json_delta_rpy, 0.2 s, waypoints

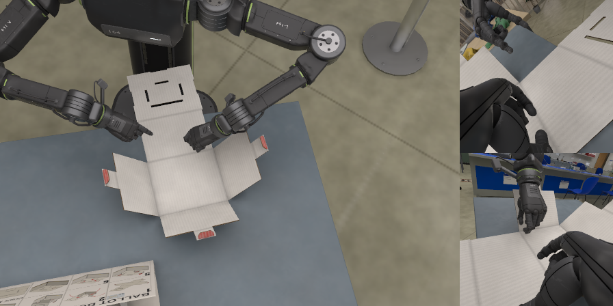R 339 44 92, -43 23 -87, 40 91 4, 51, tips 13 -4 104, 13 83 105, 5 37 62, -8 34 55, -18 33 50. L 331 223 42, -5 -1 -100, -32 95 0, 12, tips 14 -22 91, 14 -57 91, 5 -36 63, -8 -34 56, -18 -33 50. Base. Camera 1067 343 1489, -44 -2 -90, -16 98 6

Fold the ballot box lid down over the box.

{"right": {"position": {"x": -46.2, "y": -43.3, "z": -17.7}, "rotation": {"roll": 3.7, "pitch": 10.7, "yaw": -2.2}, "thumb": {"thumb_x": 0.0, "thumb_y": -0.5, "thumb_z": 0.3}, "index": {"index_x": 0.0, "index_y": 0.0, "index_z": -0.2}, "middle": {"middle_x": 0.0, "middle_y": 0.0, "middle_z": -0.6}, "ring": {"ring_x": 0.0, "ring_y": 0.0, "ring_z": -0.4}, "little": {"little_x": 0.1, "little_y": 0.0, "little_z": 0.1}}, "left": {"position": {"x": -24.9, "y": -11.7, "z": -33.3}, "rotation": {"roll": -0.2, "pitch": 0.0, "yaw": -0.1}, "grip": 0.16, "thumb": {"thumb_x": 0.0, "thumb_y": 0.8, "thumb_z": -0.1}, "index": {"index_x": -0.5, "index_y": -0.5, "index_z": 0.1}, "middle": {"middle_x": 0.0, "middle_y": -0.1, "middle_z": -0.5}, "ring": {"ring_x": 0.0, "ring_y": -0.1, "ring_z": 0.2}, "little": {"little_x": 0.6, "little_y": 0.0, "little_z": -0.1}}}
